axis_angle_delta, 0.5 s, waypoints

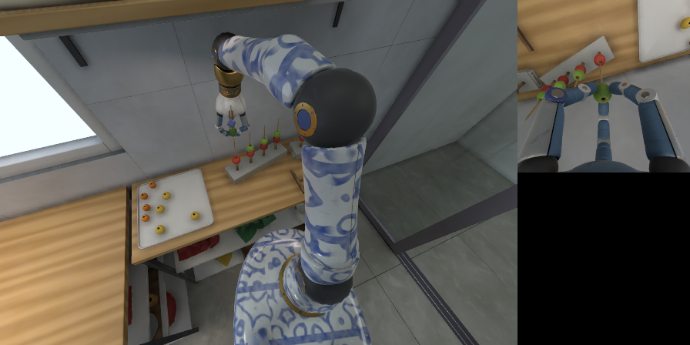R 515 185 254, 6 8 -99, 50 86 10, 24, tips 0 -20 146, 16 9 147, -19 11 146. Base. Camera 12 144 698, 58 -6 -81, -10 -99 0

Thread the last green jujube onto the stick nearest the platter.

position: -0.2 -0.1 -4.1; rotation: -0.47 -0.88 0.00 0.7; gripper: 0.9; thumb: 0.0 0.6 -0.2; index: -0.8 -0.4 -0.4; middle: 0.9 -0.5 -0.4
base: 0.0 0.0 0.0
